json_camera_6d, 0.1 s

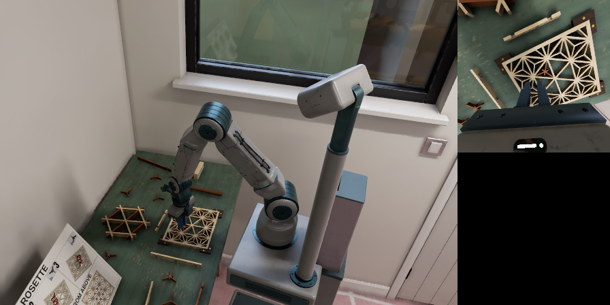R -188 287 1527, -4 80 59, 52 -49 70, 13. Base. Camera 2064, 5 -80 -59
{"arm": {"position": [-0.188, 0.287, 1.527], "rotation": [-0.852, -0.339, 0.399, 0.522, -0.489, 0.698], "gripper": 0.013}, "base": [0.000, 0.000, 0.000]}

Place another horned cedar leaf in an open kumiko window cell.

{"arm": {"position": [-0.192, 0.298, 1.496], "rotation": [-0.927, -0.254, 0.277, 0.373, -0.539, 0.755], "gripper": 0.015}, "base": [0.000, 0.000, 0.000]}
